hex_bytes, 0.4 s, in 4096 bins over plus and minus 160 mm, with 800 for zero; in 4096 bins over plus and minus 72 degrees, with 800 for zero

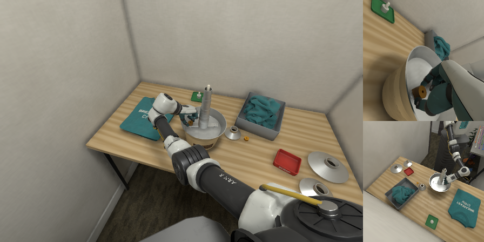R 47 604 576, 27 96 -11, 75 -14 65, 14, tips 14 26 124, 15 66 125, 6 43 73, -10 40 66, -21 39 60. Base. Head -23 46. Camera 750, 0 72 69, 100 0 0

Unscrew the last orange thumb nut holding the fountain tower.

7F47ED7F86CF808432FFF81A8B47C781E7697CA8037FC7BD8017FF7D48098017D9800800800800800
